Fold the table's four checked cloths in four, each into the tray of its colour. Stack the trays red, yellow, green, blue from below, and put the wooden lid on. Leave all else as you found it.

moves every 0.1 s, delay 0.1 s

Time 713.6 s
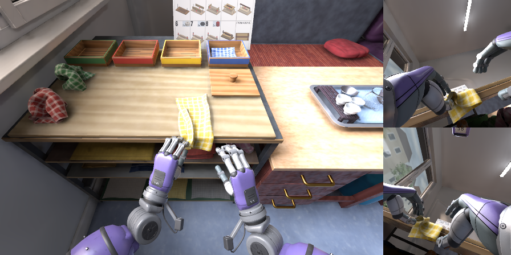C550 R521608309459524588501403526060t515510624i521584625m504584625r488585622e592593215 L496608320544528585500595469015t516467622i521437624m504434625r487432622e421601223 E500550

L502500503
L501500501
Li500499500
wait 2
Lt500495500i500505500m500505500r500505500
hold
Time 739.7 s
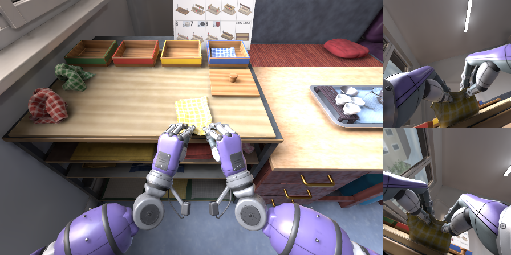C550 R513592325460527587500405530000t515537625i521550626m504551628r488547621e594591236 L499592325543527586500595470000t516457625i522445627m503451627r487453622e415596238 E500550

R499473514486499500500 L498472514486501500500e497496510
R499472515486499500500 L499472515486502500500
R499472517486499500500 L499473516485502500500
R499474517485499500500 L499474517485501501500
R499474518485499500500 L499474518485501501500
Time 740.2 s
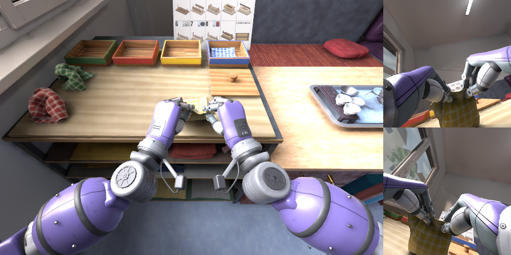C550 R512578332458548577500415553000t515537625i521550626m504551627r488547621e597586243 L499578332545548575498585447000t516457625i522445627m503451626r487453622e412592246 E500550

R499475518485499500500 L500475518485501501500
R499474518485499500500 L499474518485501500500e495470541
R499475517486498499500 L499475517486501500500
R499474517487498499500 L499474518487502501500
R499474518488498499500 L499474518488502501500
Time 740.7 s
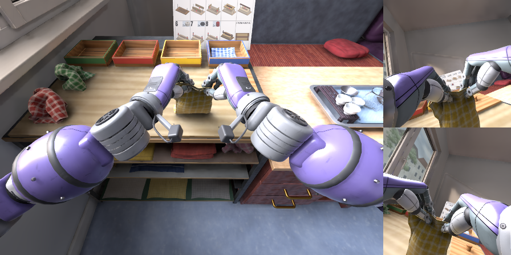C550 R512565341456566562498431572000t515537625i521550626m504550627r488547621e600573261 L499565341545566560496569428000t516456625i522445627m503452626r487453622e409579266 E500550

R499474518488498499500 L499474518488502501500
R499474518489498499500e497468526 L499474518489502501500
R499474517489498499500 L499474518489502501500
R499474518488498499500 L499474518489502501500
R499475518488498499500 L499475518489502502500e506468521
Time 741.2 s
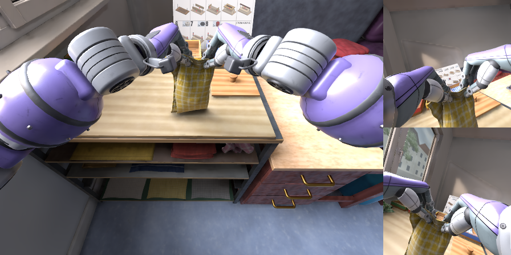C550 R511552349456578545494447585000t515537625i521550626m504550627r488547621e598558275 L498552350546578544492553415000t516456625i522445627m503452626r487453622e411564281 E500550

R499474518490499499500 L499474518489502502500
R499473517491499499500 L498473518490502501500
R498473517492498498500 L499473516492502501500
R498474516493498498500 L499474516493501502500
R499475515493499498500 L500476515493501502500
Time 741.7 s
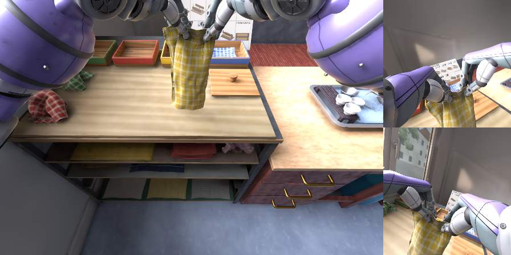C550 R510539358457585530490463592000t514538625i521550625m505549627r488547621e592545286 L498539358544585528487537408000t516456625i522445627m503452626r487453622e416549290 E500550

R500481512495499499500 L499481513495501501500
R500487508497499499500 L499487509497501501500
L499493504
R500498501
hold
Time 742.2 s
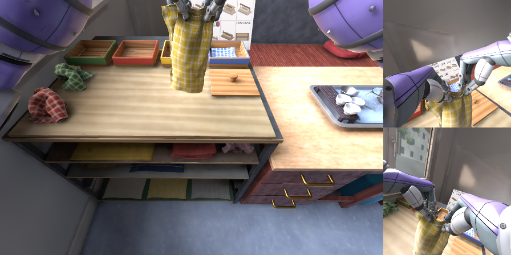C550 R510532362458588523488469594000t514538625i521549625m505549627r488547621e586537290 L498532362543588521485530406000t516456625i522445627m503452626r487453622e421540295 E500550

hold
hold
hold
hold
hold
